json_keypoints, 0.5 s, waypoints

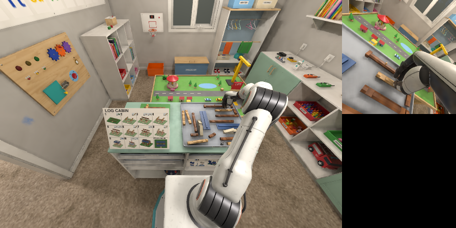R 746 -324 71, 0 -1 -100, 100 3 0, 7, tips 22 52 177, 33 81 178, 9 81 178, -14 57 94, -30 55 85. Base. Head 0 48. Camera 21 155 774, 67 0 -74, 0 -100 0
{"arm": {"points": [746.4, -323.4, 191.4, 732.2, -324.8, 71.5, 759.7, -323.8, 71.4], "thumb": [21.5, 52.0, 176.5], "index": [33.2, 80.8, 178.3], "middle": [8.9, 80.9, 178.0], "ring": [-14.2, 57.0, 94.0], "little": [-29.9, 55.0, 84.9]}, "base": [0.0, 0.0, 0.000], "head": [0.001, 0.837]}

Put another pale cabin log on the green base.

{"arm": {"points": [744.6, -322.1, 164.7, 731.1, -323.2, 44.7, 758.9, -322.4, 44.8], "thumb": [21.8, 51.9, 176.5], "index": [33.2, 81.1, 178.4], "middle": [8.8, 80.9, 178.1], "ring": [-13.9, 57.1, 93.1], "little": [-29.5, 54.9, 85.2]}, "base": [-0.1, 0.0, 0.000], "head": [-0.001, 0.836]}
